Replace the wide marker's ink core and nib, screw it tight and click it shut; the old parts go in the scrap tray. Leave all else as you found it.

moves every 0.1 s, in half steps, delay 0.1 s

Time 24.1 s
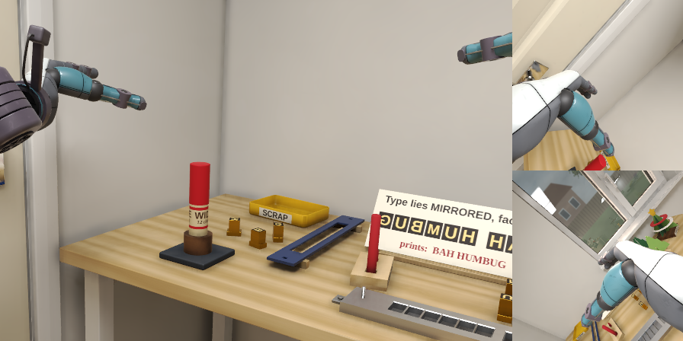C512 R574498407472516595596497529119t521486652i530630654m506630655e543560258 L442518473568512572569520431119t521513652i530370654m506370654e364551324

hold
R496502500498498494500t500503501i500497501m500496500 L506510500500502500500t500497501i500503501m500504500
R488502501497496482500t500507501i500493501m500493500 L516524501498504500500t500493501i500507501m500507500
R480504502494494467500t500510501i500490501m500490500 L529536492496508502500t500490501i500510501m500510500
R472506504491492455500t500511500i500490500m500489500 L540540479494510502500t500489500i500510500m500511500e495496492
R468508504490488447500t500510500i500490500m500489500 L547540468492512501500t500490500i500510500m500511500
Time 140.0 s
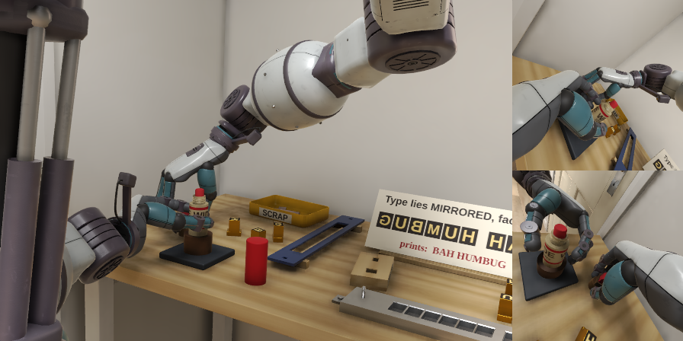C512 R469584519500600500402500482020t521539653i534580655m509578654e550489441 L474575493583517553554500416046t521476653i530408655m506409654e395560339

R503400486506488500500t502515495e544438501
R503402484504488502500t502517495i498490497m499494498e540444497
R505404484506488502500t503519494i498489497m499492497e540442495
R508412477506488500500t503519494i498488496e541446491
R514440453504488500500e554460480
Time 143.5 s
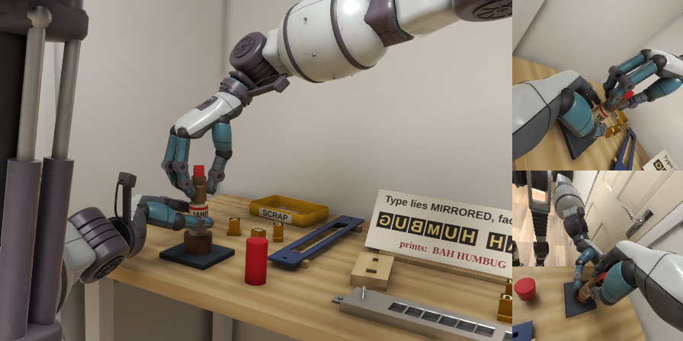C512 R477560493501600497409499459020t522539653i534580655m509578654e573471435 L474575493583517553554500416046t521476653i530408655m506409654e395560339

hold
R502502498504500500500t502515496i498489497m500494498 L502500498t500497500i500504500m500503500
R502504498508500503500t502516496 Lt500496500i500506500m500505500
Lt500496500i500506500
Rt502519494i498488496m500493497 Lt500496500i500506500m500505500
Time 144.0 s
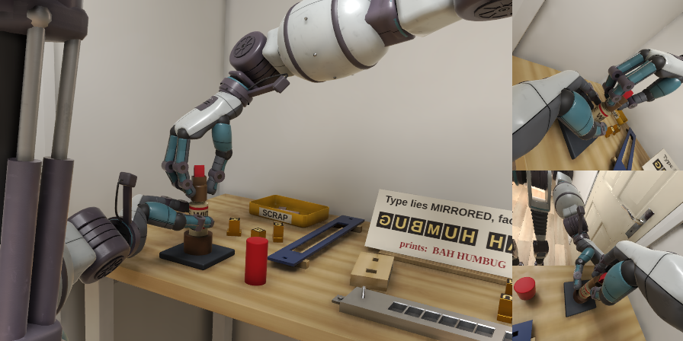C512 R477560493500600499409500459020t522539653i534580655m509577654e574471434 L475575493583517553554500416041t521473653i530412655m506412654e395560339

Rt502521493i498486496m500492497 Li500506500m500505500
Rt503524492i498485495m500491496 Lt500497500i500506500m500505500
Lt500497500i500501499m500505500
R500504500 Lt500497501m500499500
Lt500497500i500505499m500502499
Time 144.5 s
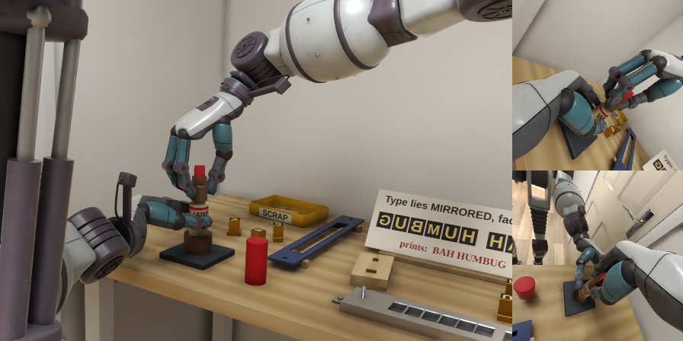C512 R477560493500600500409500459019t522539653i534579654m509577654e575471434 L474575493583517553554500416031t521469653i530418655m506418655e395560339

Lt501488497i499512498m500505498
Lt502479494i499518496m500509497
Lt502477493i499519495m501510497
R500504500500506500500 Lt502476493i500520494m501511497
R500502498500534500500e525486486
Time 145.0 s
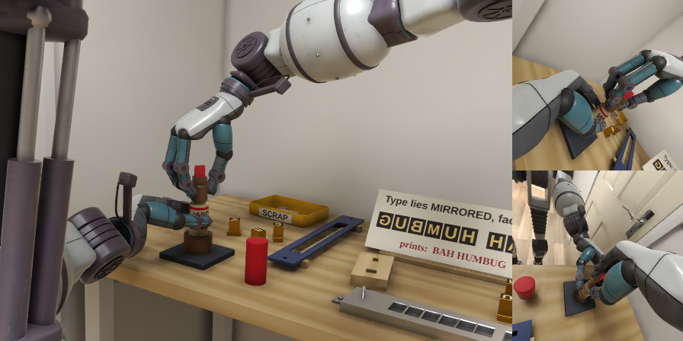C512 R477560493500600500409500460019t522539653i534579654m509577654e575471434 L474575493583517553554500416027t521467653i529420655m506419654e395560339

R500502498500562500500
R500502498502570500500e546462473 Lt502475493
R500502498502564502500
R498502500502560502500e523440490
R498502500502558500500
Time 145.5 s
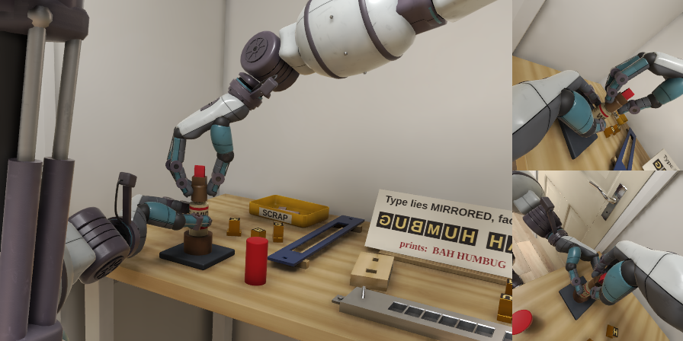C512 R477560492500600500400500510019t522539653i534579654m509576653e583464429 L474575493583517553554500416027t522467653i530420655m506419655e395560339

R498502500502548500500
R498502500500538502500
R500502500500534502500t502524492m500493497e483442515
R500502500500534500500e487462509
R498502500500532500500e496484502
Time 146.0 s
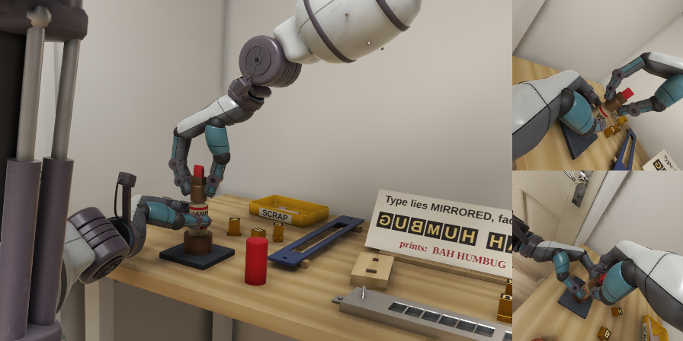C512 R477560492500600500413500550019t521539653i534579654m509577653e581444431 L474575493583517553554500416027t522467653i530420655m506419655e395560339

R498502500500532500500
R498502500500536500500e530558478
R500504500500552500500
R500504502502566498500e533616466
R502502502502578498500
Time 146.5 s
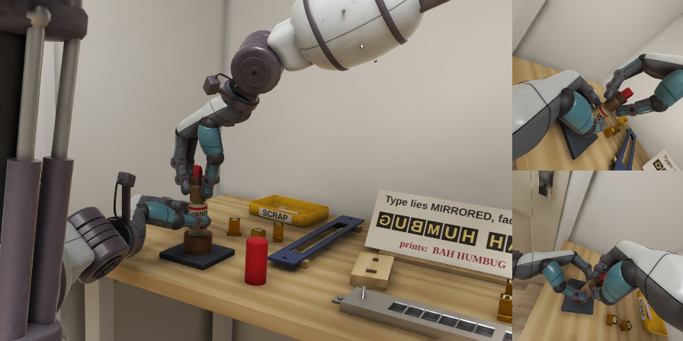C512 R477560492500600499435501576019t520539653i534579654m509577653e586453427 L474575493583517553554500416027t522467653i530420655m506419655e395560339

R500504504502592498500e489602491 L504500500
R498504504502604498500t505524492
R496502502502614498500e434586529
R498504502500618498500e415580542
R498504502500618496500
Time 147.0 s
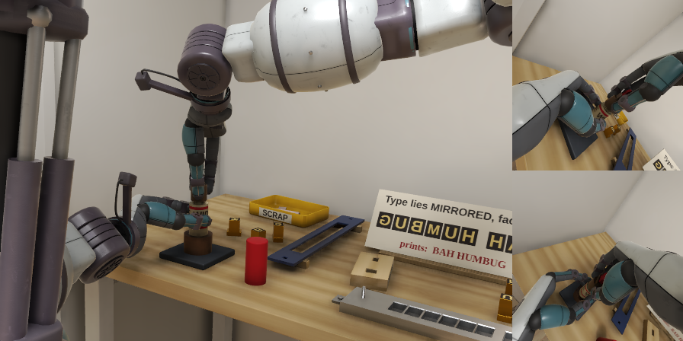C512 R477560492498600500518501598019t520539653i534578654m509577654e582479426 L474575493583517553554500416027t522466653i530419655m506419655e395560339

R500504502498618496500t505521494i498488496m499493498e391580538
R498504500498610496500t502509498i499495499m500497499
R498504500498598496500t500499500i500501500m501500500e405546529
R500504498498586496500m501501500e422480546
R500502500498570496500t501500500i500501500m500501500e442438552
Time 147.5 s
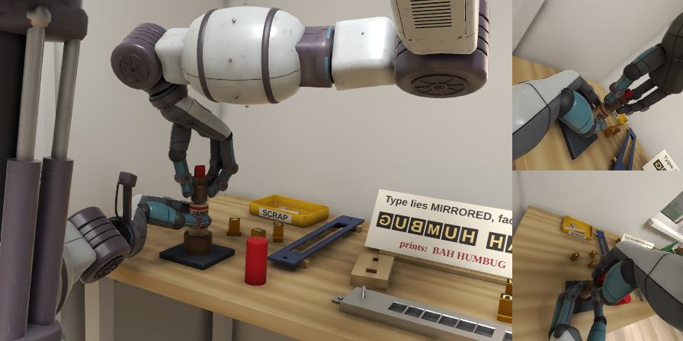C512 R477560492498600501591502542022t519537653i534579654m509578654e559497434 L474575493583517553554500416027t522466653i530419655m506419655e395560339

R500500502498552496500t501500500i500501500m500501500e457442541
R500502500496530498500t501499500i500502500m500502500
Rt501494500i500506500m500506500e489490509
R502500498t502490499i500508500m500510500
Rt501492500i500506500
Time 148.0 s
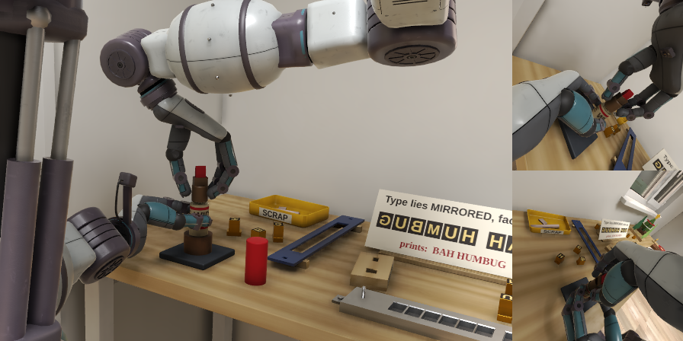C512 R477561492500600501599500511031t520533653i534584654m509583654e550487442 L474575493583517553554500416027t522467653i530420655m506419655e395560339

Rt501497500m500503500
Ri499501500
R500500498
R500502498m500499501
R500502498
hold
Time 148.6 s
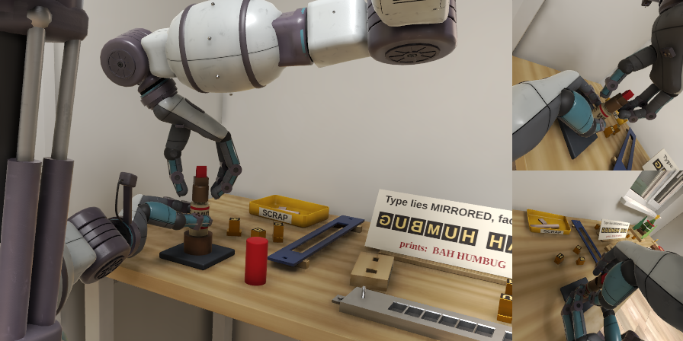C512 R477561492500600500599500512040t521528653i533588654m509588654e550487442 L475575493583517553554500416027t521467653i530420655m506419655e395560339

hold
R500500500500466500500
R498500502500432500500e540450499
R500498502500404500500
R502498500500390500500e577418484
R502500498500382502500e590416475
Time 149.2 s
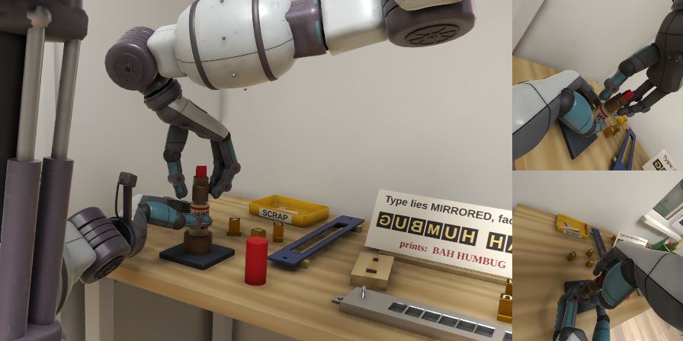C512 R476561492501600499581500559040t521528653i533588654m509588655e560474441 L475575493583517553554500416027t521467653i530420655m506419655e395560339

R502498500502380502500e593420465
R502500498500382502500e592430457
R504496498500386502500e582430456
R504496500500392504500e565430463
R502498500500396504500e540422475
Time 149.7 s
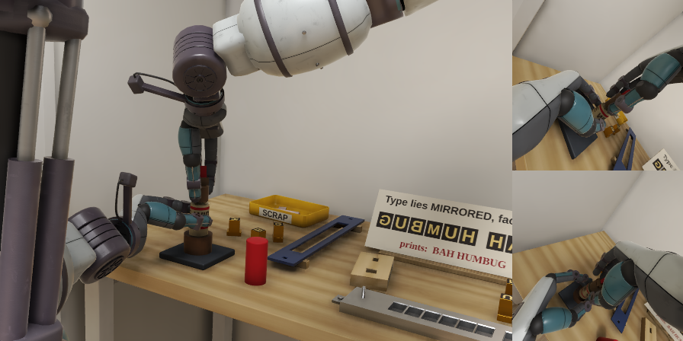C512 R477561492502600500500500600040t521528653i533588654m509588655e577458434 L475575493583517553554500416027t521467653i530420655m506419655e395560339

R502498500500406504500
R500496502500422504500e479402510
R500500500498434504500
R500498502498438502500
R502496504500448502500
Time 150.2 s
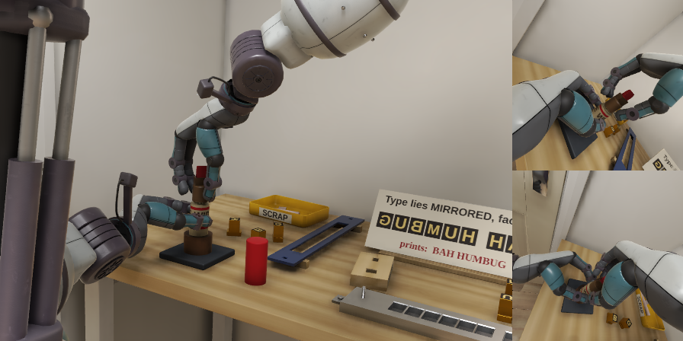C512 R477561492500600500426500567040t521528653i533588654m509588655e571429437 L475575493583517553554500416027t521467653i530420655m506419655e395560338

R502496504500460502500
R502498502500468500500 Lt504476493i499519494m500511496
R502496502500470500500e436462517
R502500500498472500500e467488509
R502502498498472500500e483502507
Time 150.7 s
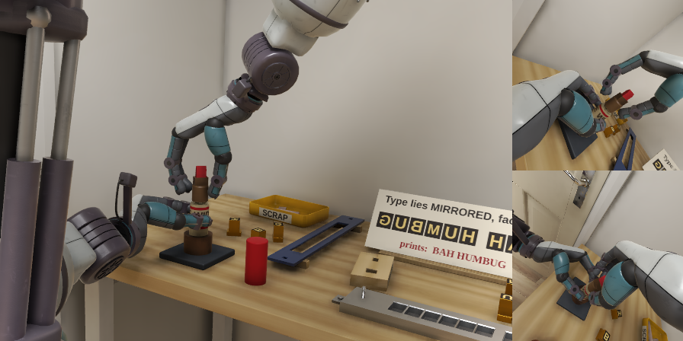C512 R477560492499600501408499538040t521528653i533588654m509588655e553416442 L474575493583517553554500416027t522467653i530420655m506419655e395560338

R502500500498472498500e486504505
R502500498498470498500m500499500
R500500500500454500500t500503500i500497500m500496500e485514511
R498500500500428502500t500507500i500493500m500492500e493540515
R500502500500414500500t500510500i500490500m500490500e503562516
